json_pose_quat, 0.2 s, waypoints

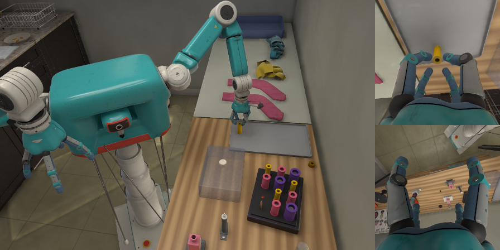R 468 -135 485, 0 0 -100, 0 100 0, 126, tips 0 -73 123, 72 0 123, 0 72 123, -72 0 123. L 83 547 84, 0 0 -100, 99 11 0, 33, tips 0 23 123, 23 0 123, 0 -23 123, -23 0 123. Base. Camera 989 54 969, -73 19 -66, 31 95 -8
{"right": {"position": [0.468, -0.135, 0.485], "rotation": [0.000, -0.001, 1.000, -0.001], "gripper": 0.126, "thumb": [0.000, -0.073, 0.123], "index": [0.072, 0.000, 0.123], "middle": [0.000, 0.072, 0.123], "ring": [-0.072, 0.000, 0.123]}, "left": {"position": [0.083, 0.547, 0.084], "rotation": [0.002, -0.668, -0.744, 0.001], "gripper": 0.033, "thumb": [0.000, 0.023, 0.123], "index": [0.023, 0.000, 0.123], "middle": [0.000, -0.023, 0.123], "ring": [-0.023, 0.000, 0.123]}, "base": [0.000, 0.000, 0.000]}

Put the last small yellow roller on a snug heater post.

{"right": {"rotation": [0.000, 0.000, 1.000, 0.000]}, "left": {"position": [0.083, 0.547, 0.083], "rotation": [0.003, -0.668, -0.744, 0.001], "gripper": 0.034, "thumb": [0.000, 0.024, 0.123]}}
